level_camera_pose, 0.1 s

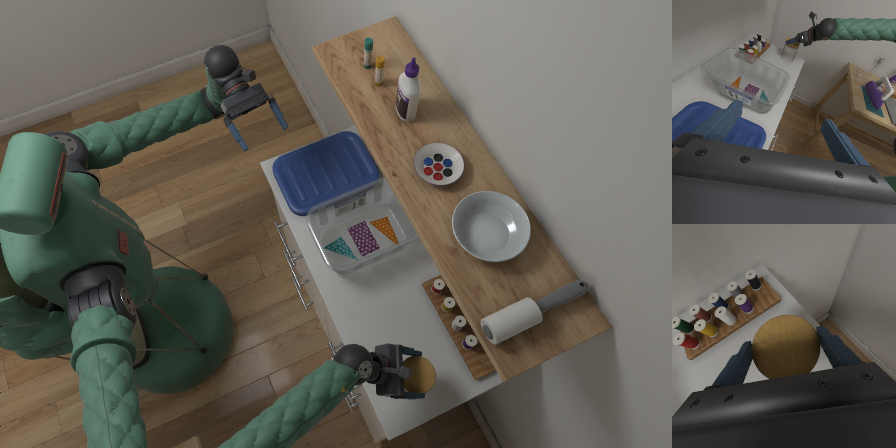R 167 1279 189, 74 67 0, 0 0 -100, 88. L -209 1102 760, 49 46 -74, -80 -10 -59, 110. Camera 1402, -2 91 42, 100 2 0
R542820297574567500500500400088 L448776440549546426420490441110

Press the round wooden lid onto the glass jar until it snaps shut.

R542822297574568500500500400060 L448775440549546426420490441110
